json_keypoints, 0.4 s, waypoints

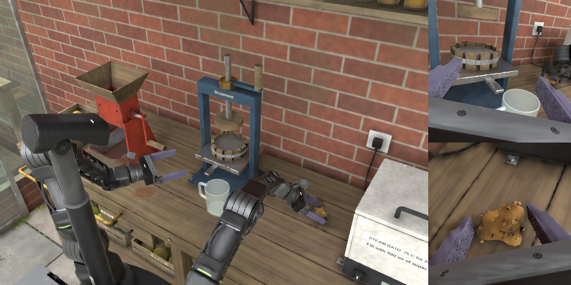R 768 -278 897, 45 -61 -65, -80 -60 0, 79. L 523 215 1100, 86 -50 -7, -51 -85 -10, 110. Camera -348 -608 2038, 65 48 -58, 57 -82 -4
{"right": {"points": [713.3, -204.4, 974.8, 807.4, -248.2, 896.9, 728.2, -307.2, 897.0]}, "left": {"points": [419.2, 275.2, 1108.4, 489.4, 159.2, 1093.3, 555.6, 270.3, 1106.8]}}

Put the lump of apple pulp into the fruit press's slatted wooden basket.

{"right": {"points": [712.7, -204.2, 998.9, 805.7, -249.0, 921.0, 728.5, -306.5, 921.4]}, "left": {"points": [419.0, 274.9, 1132.7, 489.2, 158.9, 1117.4, 555.4, 270.0, 1131.0]}}
